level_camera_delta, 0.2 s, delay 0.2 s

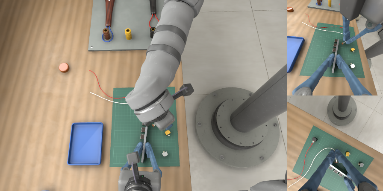R 30 671 191, 13 99 11, 62 0 -79, 0. L -22 677 102, 5 70 71, 100 0 -8, 5. Camera 696, -3 93 37, 100 3 0

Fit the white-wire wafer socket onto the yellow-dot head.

R508501486499542501499 L500508502499500500495
